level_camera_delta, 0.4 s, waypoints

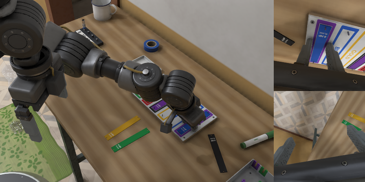R -182 472 395, 0 100 0, 26 0 97, 110. L 157 721 561, 27 94 21, -61 0 79, 29. Camera 746, 0 72 70, 100 0 0

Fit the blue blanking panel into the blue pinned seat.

R500500500 L500498500500500500471
